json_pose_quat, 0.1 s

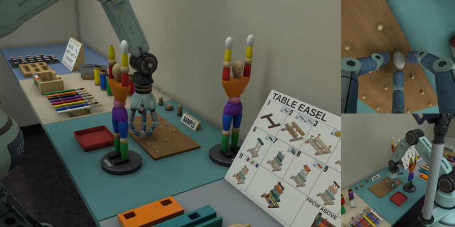R 459 140 44, -1 -1 -100, -75 66 0, 30, tips 0 -23 147, 20 11 147, -20 12 147. Base. Camera 318 -963 593, 20 90 -40, 98 -20 2
{"arm": {"position": [0.459, 0.140, 0.044], "rotation": [0.007, 0.414, -0.910, 0.001], "gripper": 0.030, "thumb": [0.000, -0.023, 0.147], "index": [0.020, 0.011, 0.147], "middle": [-0.020, 0.012, 0.147]}, "base": [0.000, 0.000, 0.000]}

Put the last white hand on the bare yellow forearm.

{"arm": {"position": [0.460, 0.139, 0.035], "rotation": [0.004, 0.416, -0.909, 0.003], "gripper": 0.021, "thumb": [0.000, -0.018, 0.147], "index": [0.015, 0.008, 0.147], "middle": [-0.015, 0.009, 0.147]}}
